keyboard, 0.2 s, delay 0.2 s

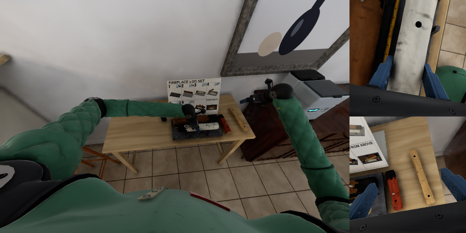R 488 560 555, -7 83 55, 99 0 12, 110. L 163 741 473, 42 91 4, 9 0 -100, 49. Base. Head 9 52. Camera 1604, 0 79 61, 100 0 0

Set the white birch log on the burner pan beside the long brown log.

L> f8 x10
